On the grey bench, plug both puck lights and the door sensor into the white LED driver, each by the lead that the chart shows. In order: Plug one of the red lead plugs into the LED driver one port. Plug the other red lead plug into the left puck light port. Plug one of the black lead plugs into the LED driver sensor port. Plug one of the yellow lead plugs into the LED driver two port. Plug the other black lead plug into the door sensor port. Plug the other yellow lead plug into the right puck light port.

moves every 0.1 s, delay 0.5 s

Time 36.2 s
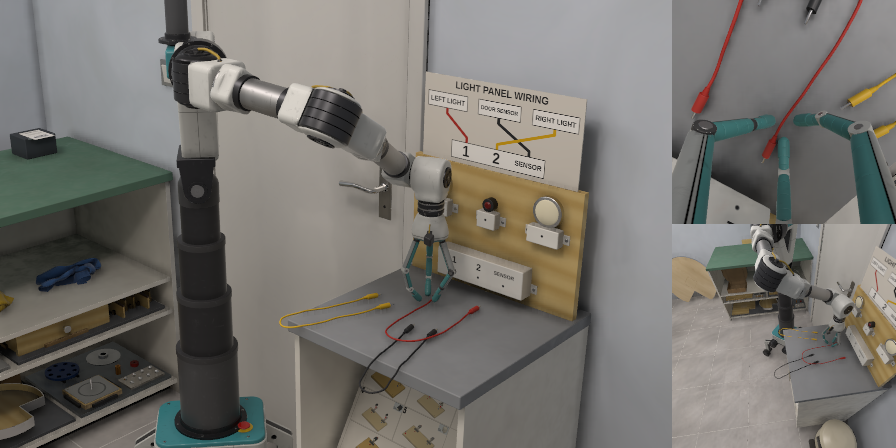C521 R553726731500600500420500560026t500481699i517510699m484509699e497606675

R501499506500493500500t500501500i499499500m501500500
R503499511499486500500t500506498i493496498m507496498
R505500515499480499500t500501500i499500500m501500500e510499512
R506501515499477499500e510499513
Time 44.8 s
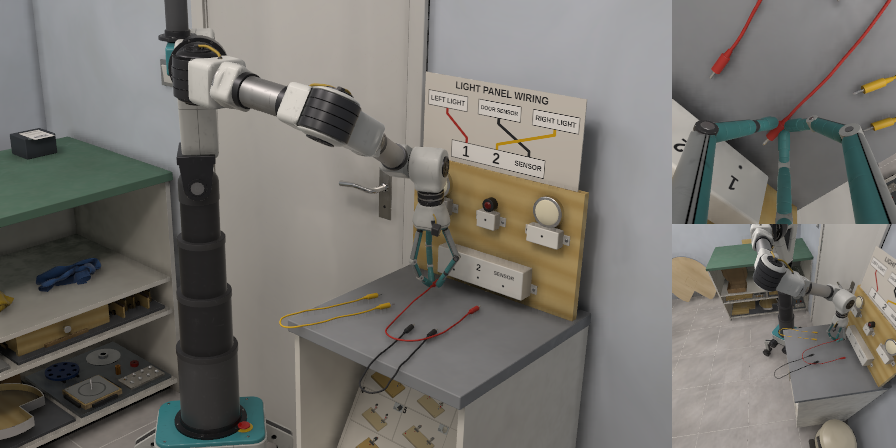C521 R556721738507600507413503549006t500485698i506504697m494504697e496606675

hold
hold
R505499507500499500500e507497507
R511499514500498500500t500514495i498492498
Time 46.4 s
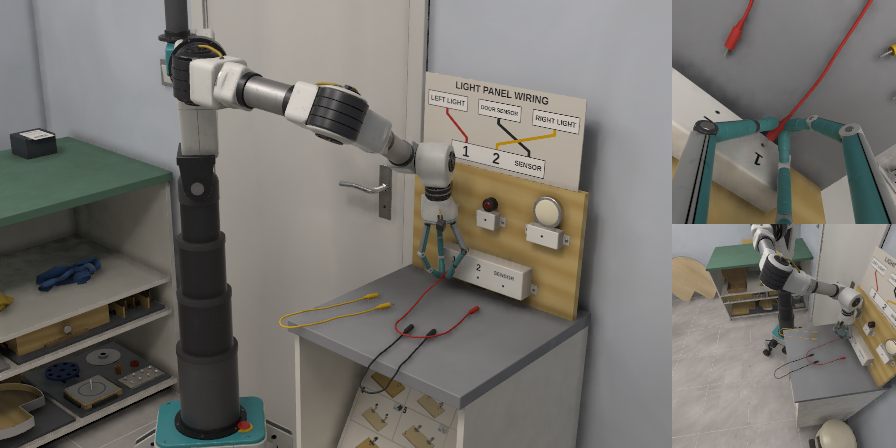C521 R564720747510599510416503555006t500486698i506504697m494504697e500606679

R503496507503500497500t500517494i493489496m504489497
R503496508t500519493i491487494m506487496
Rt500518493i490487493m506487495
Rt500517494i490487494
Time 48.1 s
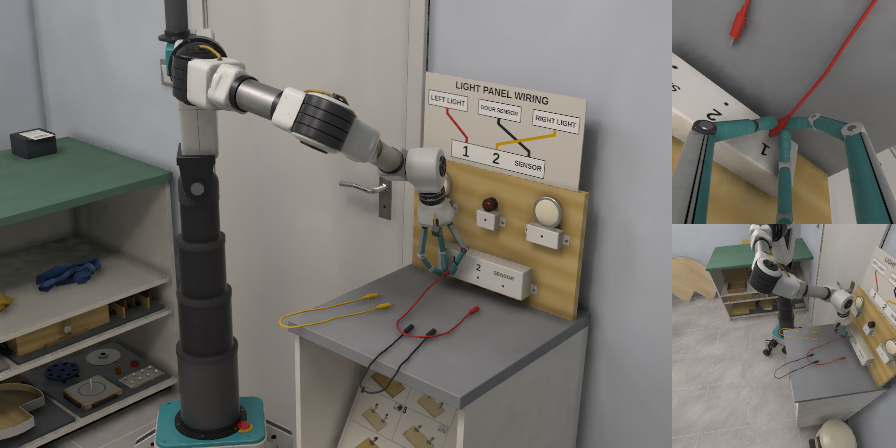C521 R565719748522594524418504557010t500484698i510505698m495504697e492609671

R495504496518503487500t500503501m502499501
R494504497515502489500i497499501
R495503498513502491500t500505500i497498500
R496503498512502491500t500505498i494496498m507496498
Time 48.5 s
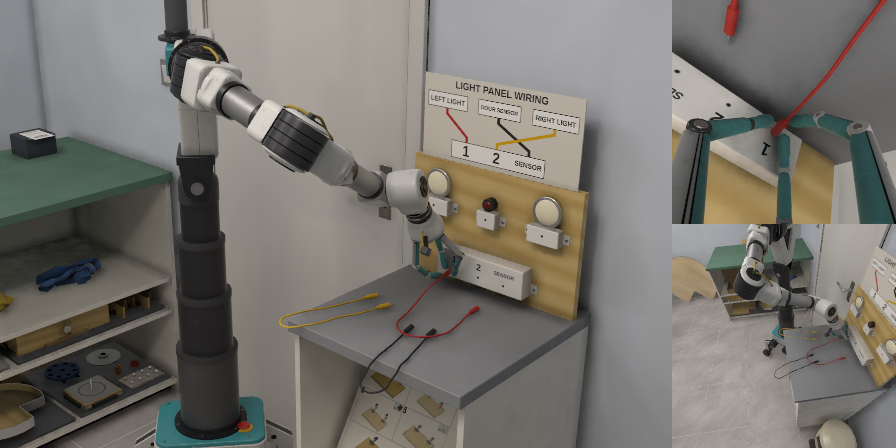C521 R565719747537582543421505561026t500478698i517509698m486508698e479615661

R496503498512502491500t500501500i499500500m501500500
R496504497513502491500t500500501i500500501m499501500
R496504496513502490500t500499501
R497505496516503488500
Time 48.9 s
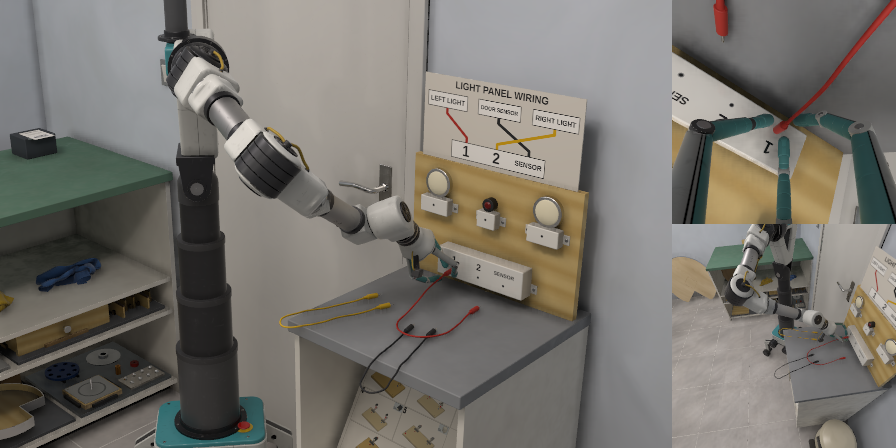C521 R565719747550566556423503564026t500480700i517510699m485509700e467626656

R497505496516504488500
R497504496512504491500
hold
hold
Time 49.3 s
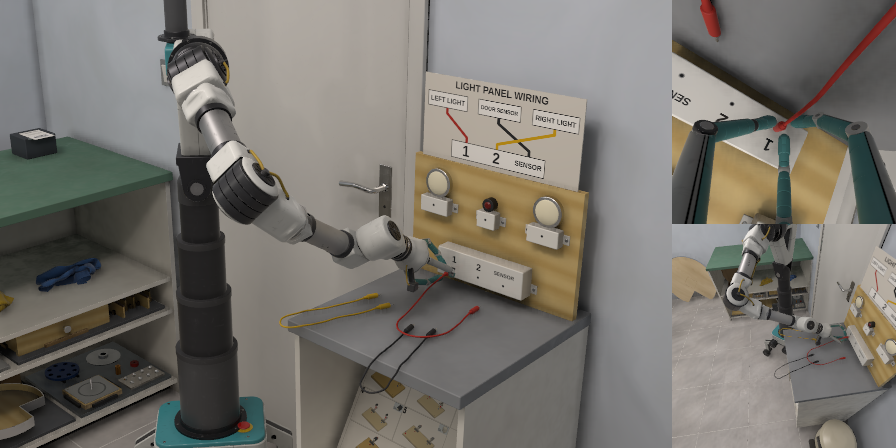C521 R564720747557553563425502566020t500482700i515509699m487508699e456639656

hold
hold
Rt500501500i499499500
Rt500503499i496498499m503498499
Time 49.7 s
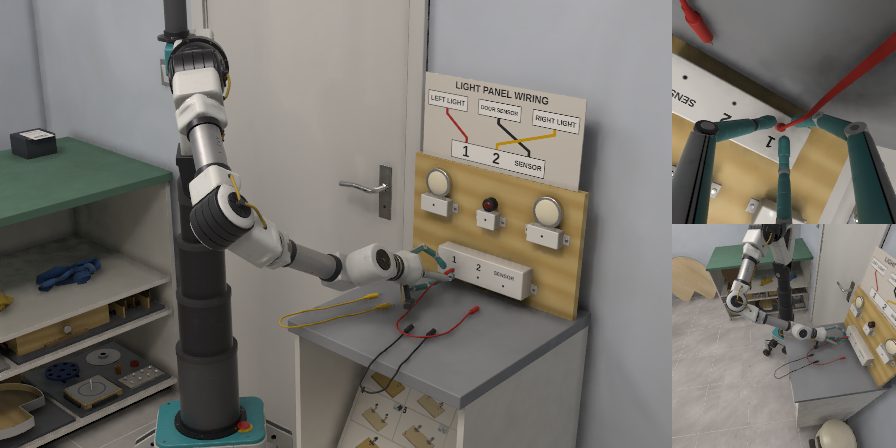C521 R564720746564535568427500568021t500483700i515508700m485509699e444654661

Rt500501500i499500500m500500501
R500498501t500503499i496498499m503498499
Rt500509497i489494496m511494496
Rt500502500i498499500m503498500
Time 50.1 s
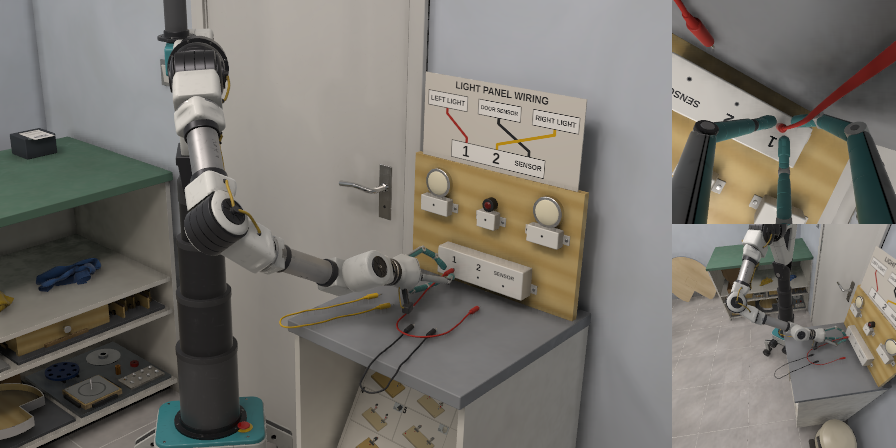C521 R564720745565533568428500569019t500484699i513508699m486508699e443656662

Rt500501502i499499502m501499502
Rt500501500i497498499m503498499
Rt500508497i488493495m512493495
R499499501t500509496i487492494m513492494
Rt500511496i486492494m514492494
Rm514492494
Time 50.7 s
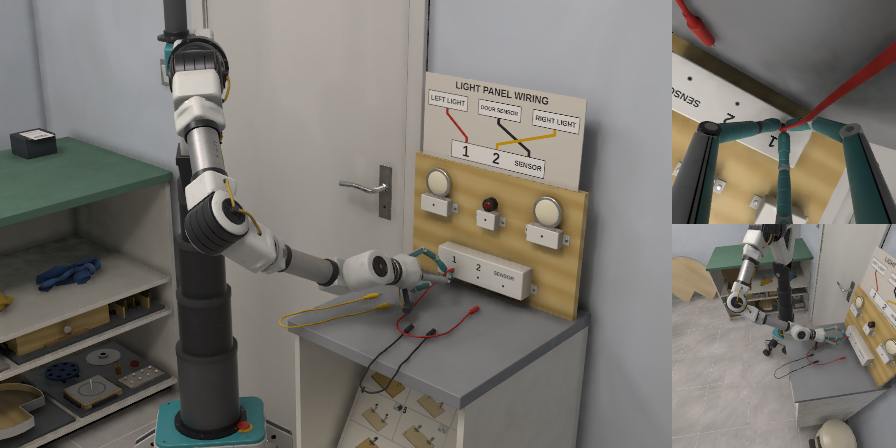C521 R565720745565533568428500569008t500489698i508505698m491505698e443656662

R498498501m515492494
R499497502
R501497504
hold
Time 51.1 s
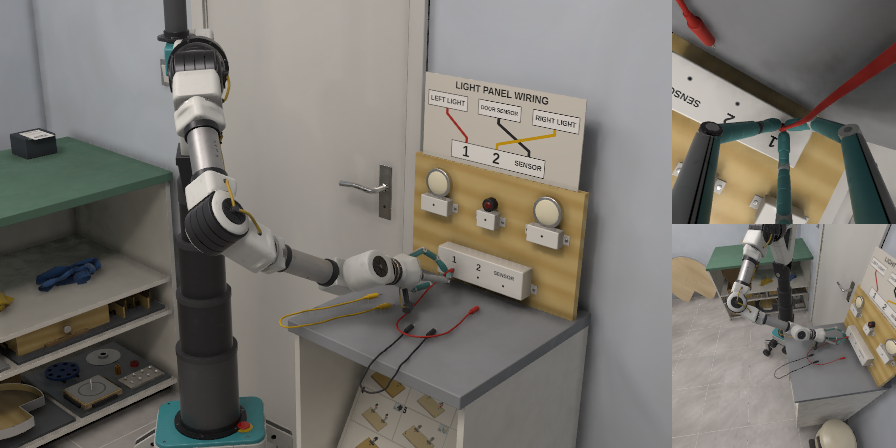C521 R565720745565533568428500569006t500490698i507504698m491505698e443656662

Rt500510497i486492494m515491494
Rt500512496i483491492m518490492
Rt500513495i481489491m520488491
hold
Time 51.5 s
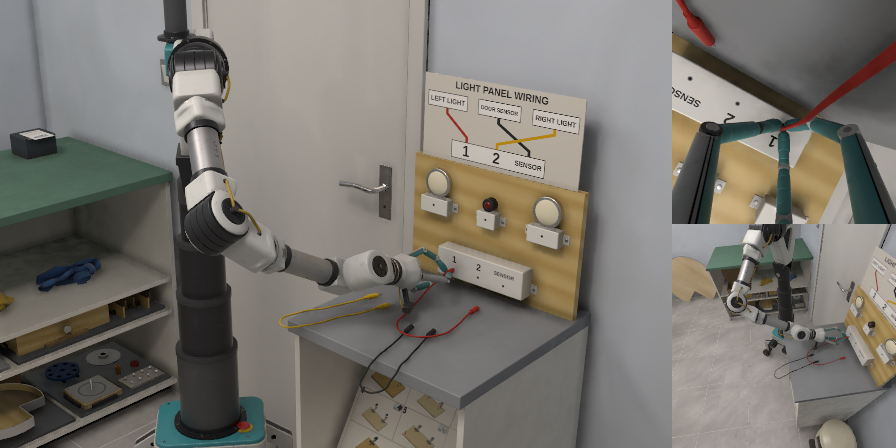C521 R565720745565533568428500569005t500491698i506504698m492505698e443656662

hold
R499498503i480490491
R498498502t500513496
R497499502
R497499503
R499498504
R500498504
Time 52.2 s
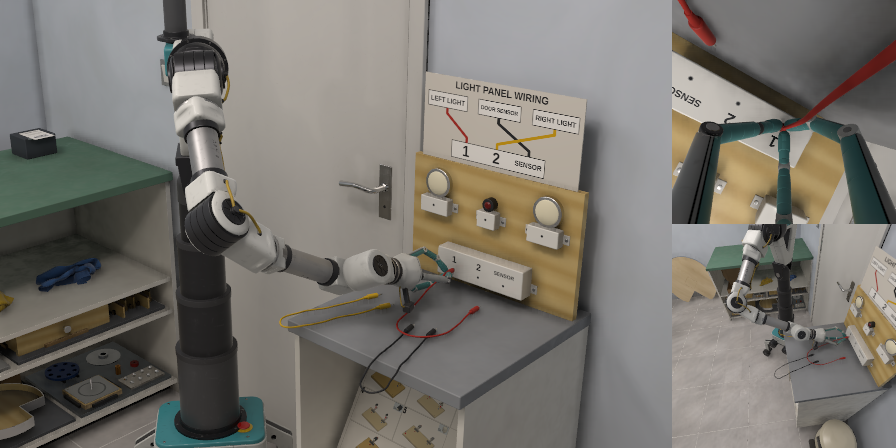C521 R565720745565533568428500569004t500491697i506503698m492505698e443656662

R501498504i482489491
hold
hold
hold
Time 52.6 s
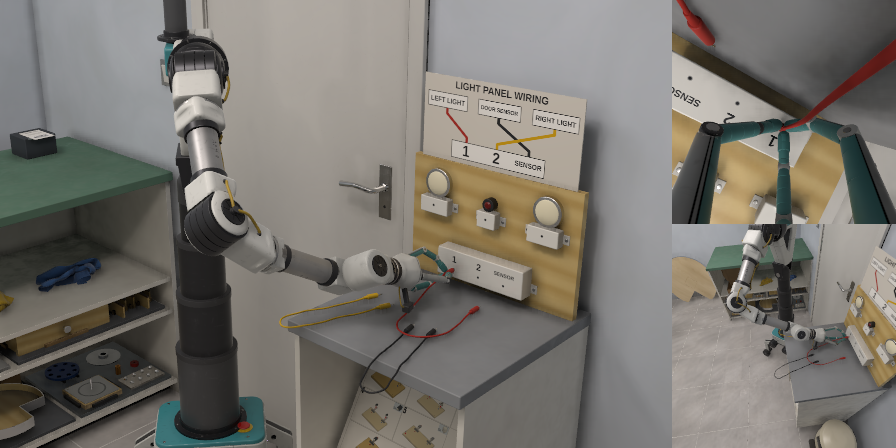C521 R564720746565533568428500569004t500491698i505504698m492504698e442656662

R501498505t500519493i475484487m528485486
R501497506t500521491i473483485m529484484
R502497508
R503497509
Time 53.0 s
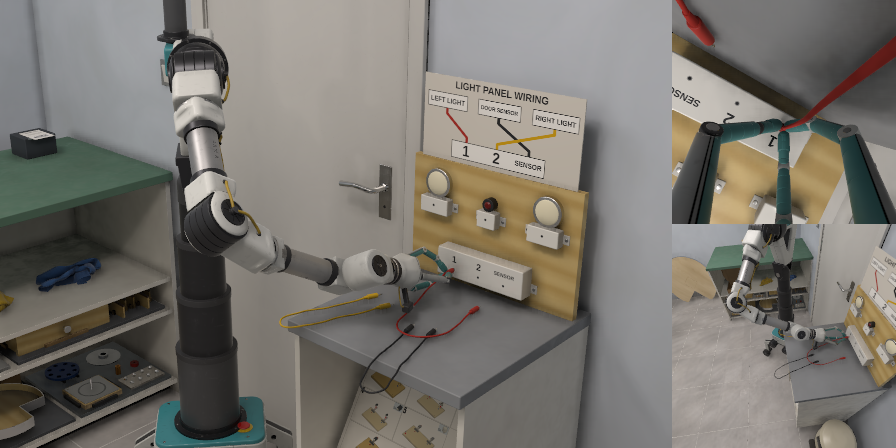C521 R564720746565533568428500569004t500491698i505504698m492504698e443656662

R504497510
R505497511
R506497512
R506497512
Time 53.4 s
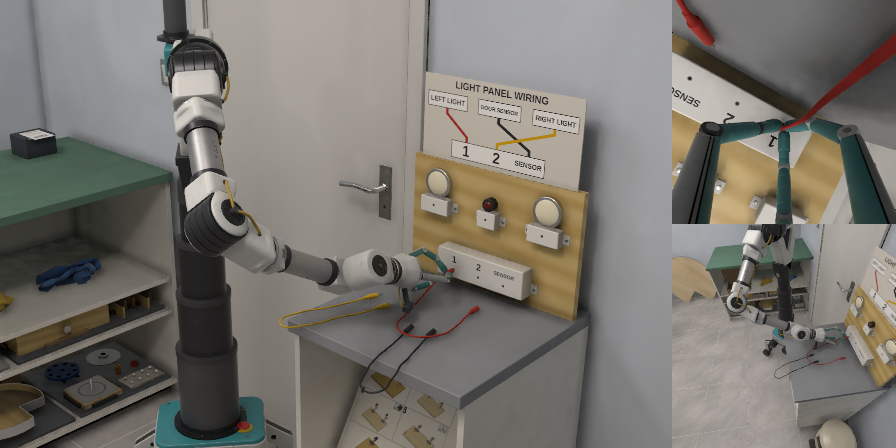C521 R565720746565533568428500569003t500491697i505504698m493505698e443656662

R506497512
hold
hold
hold
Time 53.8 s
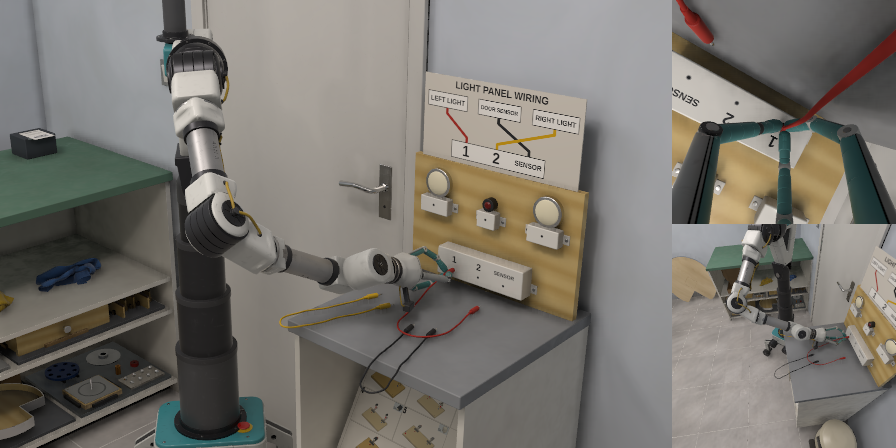C521 R565720746566533568428500569003t500492697i506504698m493505697e443656663

R501498504
R499499500
R498500498
R498500497t500516494i478487489m521487490
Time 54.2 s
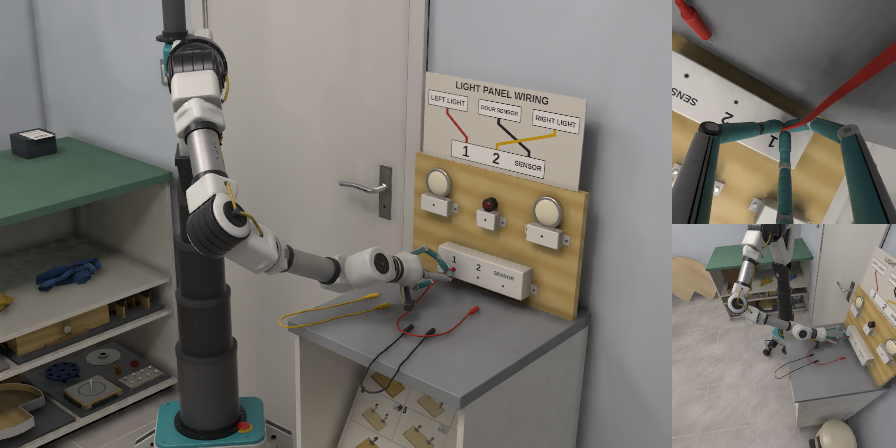C521 R566720747566533568428500569003t500492696i506504698m494505697e444657663

R498500498t500505498i493495497m507495497
Rt500499500i501500500m499500500
Rt500499500i501500500
Rt500498500i501501500m500500499
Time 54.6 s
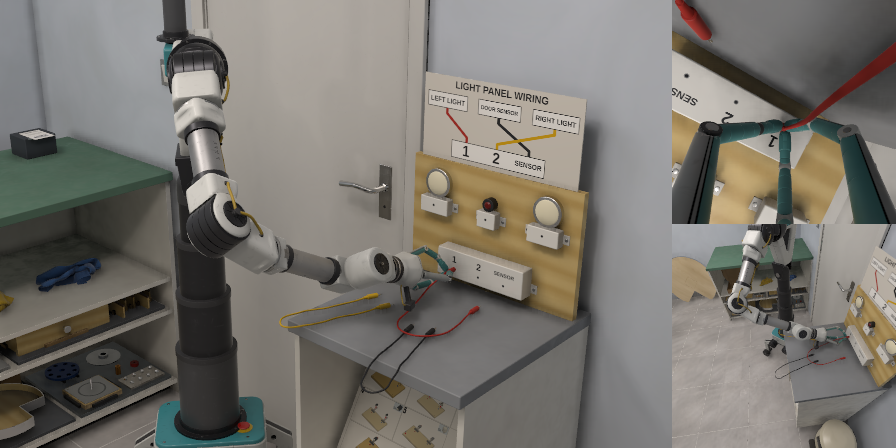C521 R566720747565533568428500569003t500492696i506504698m493505698e444657663

Rt500498500i502501500m500500499
R499499500t500496500i503502500m498501499
Rt500499500
Rm498501500
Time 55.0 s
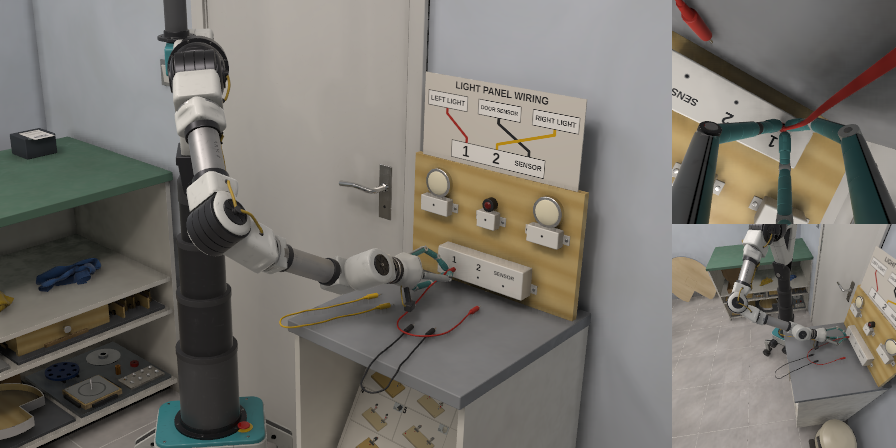C521 R565720747565533568428500569007t500490697i507505698m491507698e444656663

Ri501500500
Rt500497501i505502500m497501501
R497497500497499502500t500495502m496501501
R496496498494499505500t500495502i505502501
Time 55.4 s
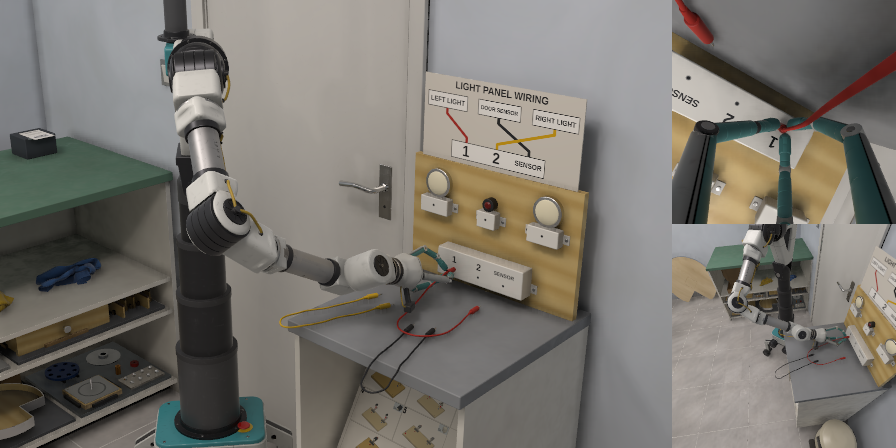C521 R565720746565533568428500569012t500487697i510506699m489508698e443656663

R494494496490499509500t500496502m498501501
R493492495486498511500
R492492494486498512500
R493493493486499511500
R493494493488499510500
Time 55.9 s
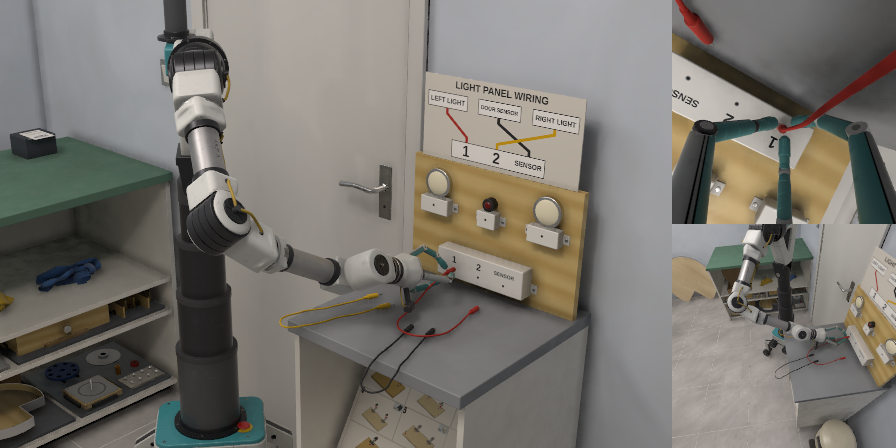C521 R565720746565534568427500569021t500484698i515509699m485509699e444656662

R493494494489499510500
R494494494489499509500
R495495494489500509500
R494495494489500509500m499500500e522462500
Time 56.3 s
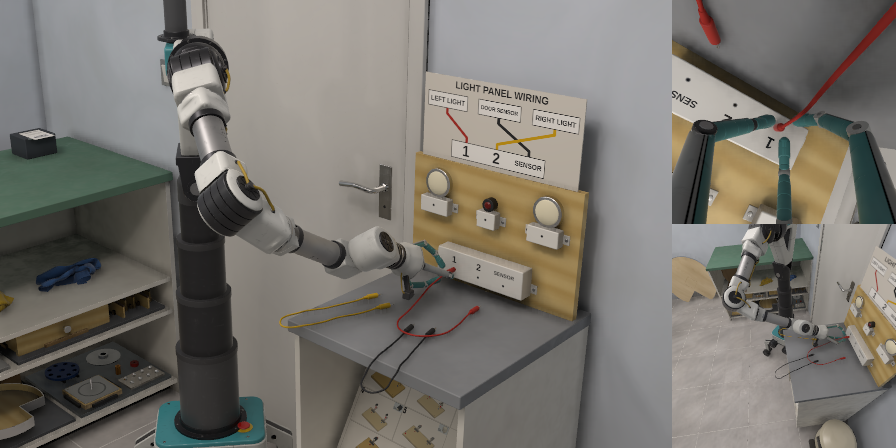C521 R563719744559550564426501567025t500481700i516509699m484510699e450643657

R494494493488499510500e522463502
R493492493485499513500e523463504
R494490493482498515500e527465508
R495487494481498517500
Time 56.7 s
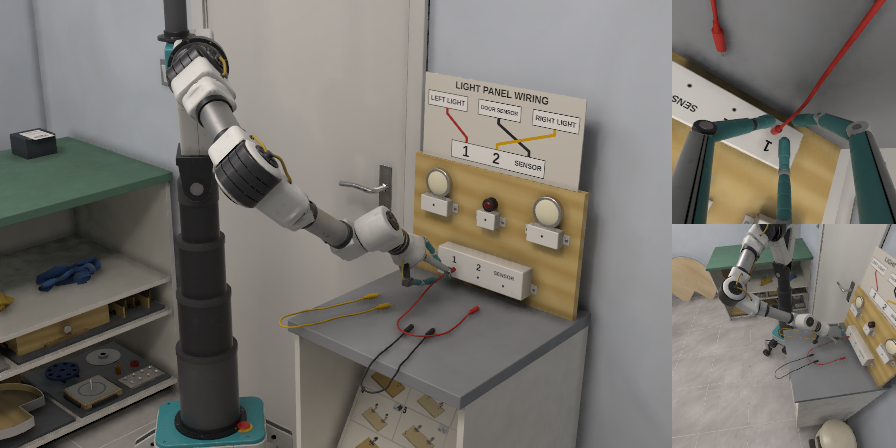C521 R561719742552563557426501567025t500481700i516509699m484510699e459628653

R497485494480497517500
R499484496481498517500
R501484496481498517500
R502484496481498517500
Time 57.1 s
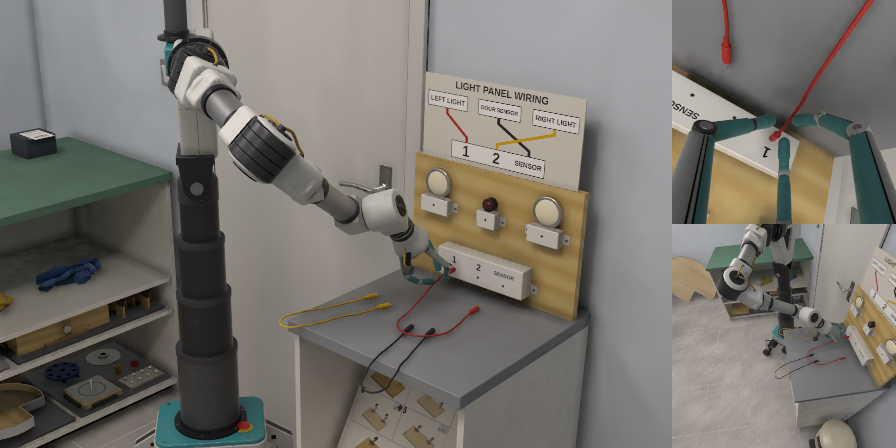C521 R560718739544576548426501567025t500481700i516509700m483510699e466617654

R504483496480498517500
R504484497480498516500
R503486498484499513500
hold
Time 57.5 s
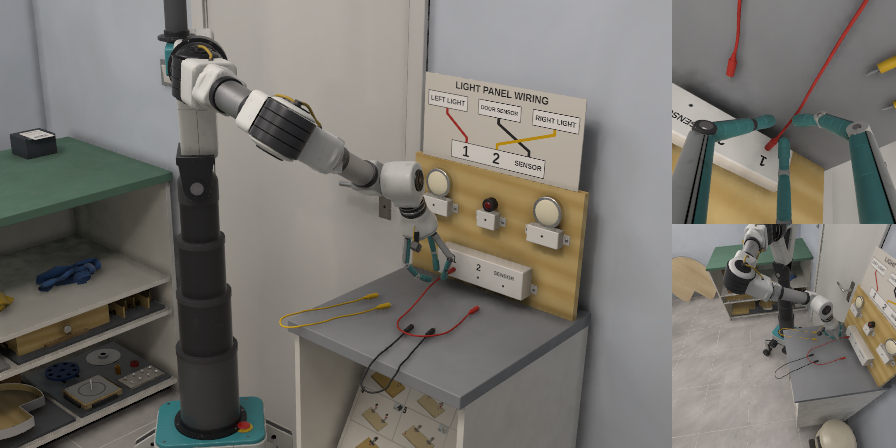C521 R558715735528591532424501565025t500481700i516509700m483510699e475607657

hold
hold
hold
hold
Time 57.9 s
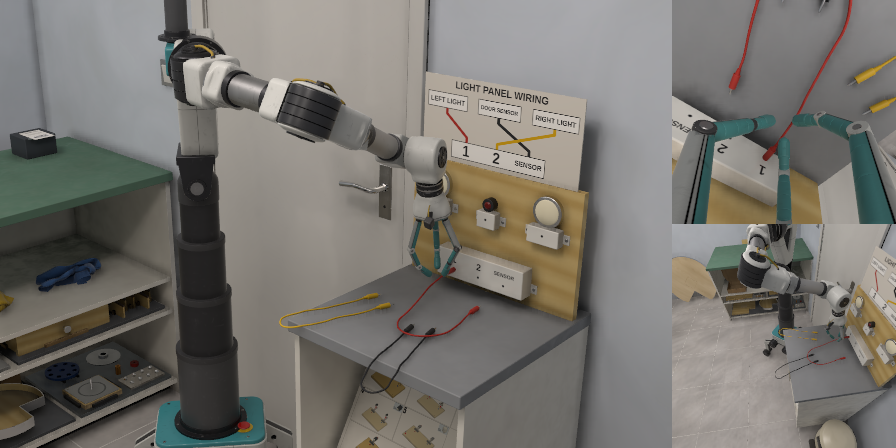C521 R558711732510599512422500563025t500481700i516509700m483510699e487601666

R506500497499499500500
R513502492499497501500
R523505486498495501500e511501511
R530508481497493502500e516502517
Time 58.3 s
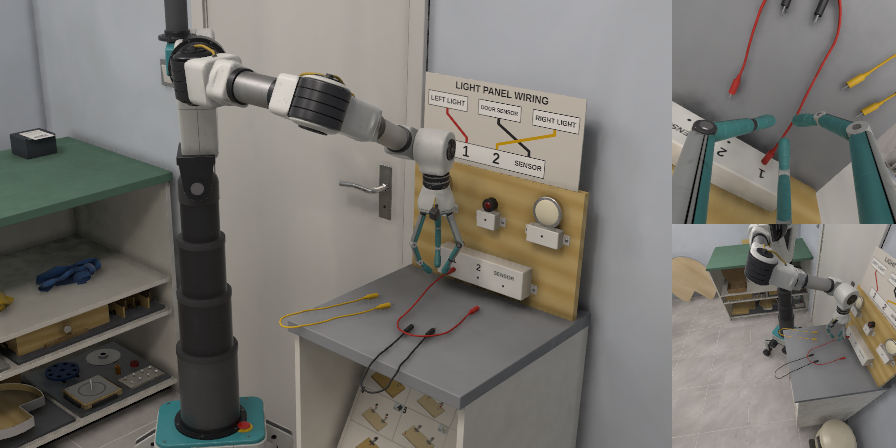C521 R558710732505600507422500563025t500481700i516509700m483510699e492599670

R535513478496492502500
R535518477496491502500
R530524481496492502500
R522527486496493501500
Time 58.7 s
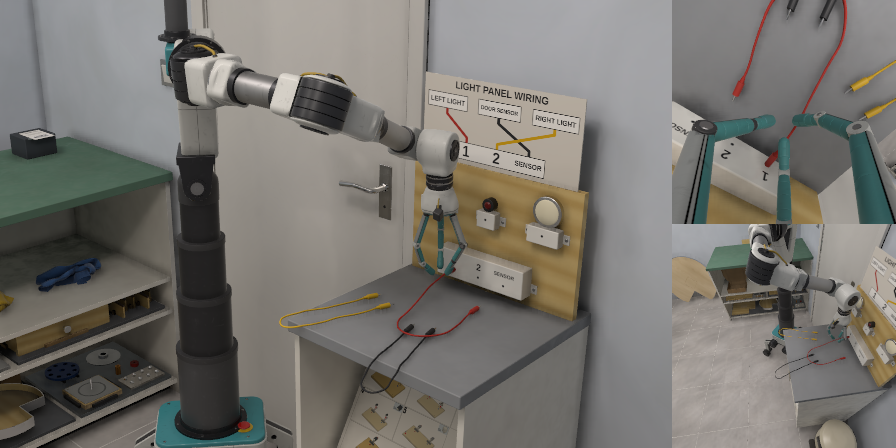C521 R561710730505600506421500561025t500481700i516509700m483510699e493599671

R515526491497495500500
R509521495498497500500
R504514497
hold
